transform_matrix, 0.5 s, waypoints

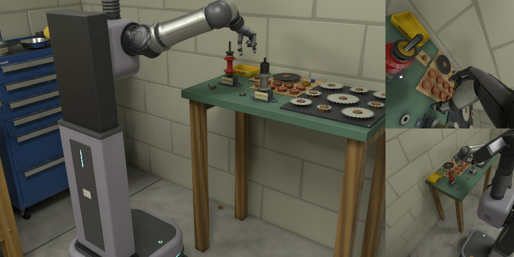R 488 -313 1023, -7 -18 -98, 95 -30 -1, 39, tips 13 4 105, 13 75 106, 5 36 62, -8 34 55. Base. Camera -960 -1235 1390, 70 60 -38, 64 -77 -3
matrix: 0.293 0.953 -0.070 0.488 0.936 -0.301 -0.183 -0.313 -0.196 -0.012 -0.981 1.023; gripper: 0.039; thumb: 0.013 0.004 0.105; index: 0.013 0.075 0.106; middle: 0.005 0.036 0.062; ring: -0.008 0.034 0.055
base: 0.000 0.000 0.000

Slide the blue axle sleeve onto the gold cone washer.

matrix: 0.596 0.723 -0.349 0.463 0.626 -0.691 -0.362 -0.408 -0.503 -0.003 -0.864 0.922; gripper: 0.040; thumb: 0.012 0.003 0.105; index: 0.012 0.075 0.106; middle: 0.005 0.037 0.062
